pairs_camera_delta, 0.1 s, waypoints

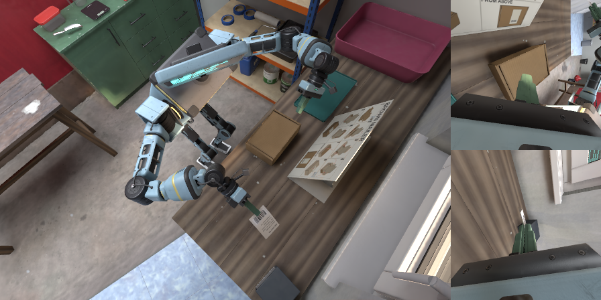R 114 230 809, 72 68 13, 23 -6 -97, 0. L 327 -177 966, -34 80 49, -84 -3 -53, 0. Base. Camera 1841, -12 -41 -91

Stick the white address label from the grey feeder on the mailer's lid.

R: position x=+15 y=-83 z=+33 rotation rx=+1.3 ry=-1.1 rz=-0.6 | L: position x=+0 y=+0 z=+0 rotation rx=-0.3 ry=+0.6 rz=+0.3 grip=+1 | base forward=-1 left=+0 turn_left=+0.0
